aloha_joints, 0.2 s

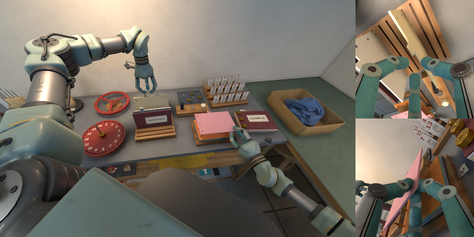R joints 41 34 -79 87 -100 -25 -11, 585 -23 79, 68 73 3, -4 8 -100, 0, tips 0 -9 146, 5 4 146, -5 5 146. L joints 102 57 -107 77 -114 101 24, 538 447 189, 0 0 -100, 80 60 0, 22, tips 0 19 147, 16 -9 146, -16 -9 147. Torso joints 352. Base. Head 28 48. Camera 96 38 624, 59 31 -75, 46 -89 0
[1.773, 0.990, -1.871, 1.342, -1.985, 1.768, 0.425, 0.15, 0.000, 0.019, 0.147, 0.016, -0.009, 0.146, -0.016, -0.009, 0.147, 0.724, 0.592, -1.377, 1.515, -1.751, -0.444, -0.186, 0.00, 0.000, -0.009, 0.146, 0.005, 0.004, 0.146, -0.005, 0.005, 0.146, 0.352, 0.000, 0.000, 0.000, 0.483, 0.844]

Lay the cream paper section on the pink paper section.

[1.744, 0.991, -1.864, 1.345, -1.984, 1.738, 0.442, 0.11, 0.000, 0.015, 0.145, 0.012, -0.006, 0.144, -0.011, -0.006, 0.144, 0.708, 0.590, -1.347, 1.529, -1.737, -0.417, -0.311, 0.27, 0.000, 0.019, 0.127, -0.028, -0.016, 0.115, 0.026, -0.015, 0.115, 0.352, 0.000, 0.000, 0.000, 0.481, 0.844]
